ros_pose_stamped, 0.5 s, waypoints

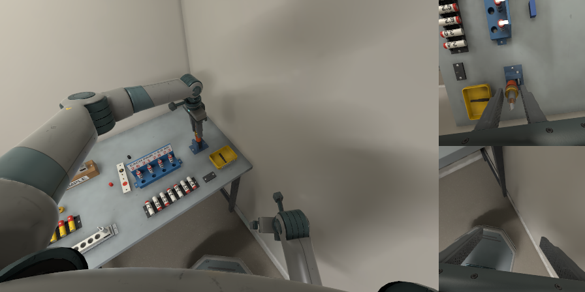R 328 -173 38, 21 1 -98, 5 -100 0, 128. L 706 162 135, 0 0 -100, 77 64 0, 38. Base. Camera 128 7 825, 59 5 -81, 9 -100 0
right_pose: {position: {x: 0.3282, y: -0.1731, z: 0.0376}, orientation: {x: -0.994, y: -0.027, z: -0.104, w: 0.004}}
right_gripper: {position: 0.1280}
left_pose: {position: {x: 0.7063, y: 0.1622, z: 0.1347}, orientation: {x: 0.426, y: 0.905, z: -0.002, w: 0.001}}
left_gripper: {position: 0.0381}
base: {forward: 0.0000, left: 0.0000, turn_left: 0.000}

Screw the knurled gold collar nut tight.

right_pose: {position: {x: 0.3282, y: -0.1729, z: 0.0376}, orientation: {x: -0.994, y: -0.027, z: -0.104, w: 0.004}}
left_pose: {position: {x: 0.7054, y: 0.1617, z: 0.1348}, orientation: {x: 0.506, y: 0.862, z: -0.002, w: 0.000}}
left_gripper: {position: 0.0001}
base: {forward: 0.0001, left: 0.0003, turn_left: 0.000}
